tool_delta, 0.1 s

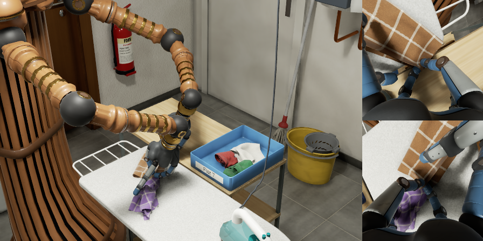R -133 1216 1617, -35 91 23, 81 42 -40, 0, tips 0 -6 177, 146 0 157, 1 12 178, -146 0 157. L -89 1221 1806, -39 91 15, -80 -42 44, 0, tips 0 6 176, 139 0 161, 1 -12 178, -140 0 160. Base. Camera 2124, -1 52 86, 100 2 0

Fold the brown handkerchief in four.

R505499500t500505497i500500500m500488493r500500500 L495501500t500496497i501500499m499511493r499499499 B500500500
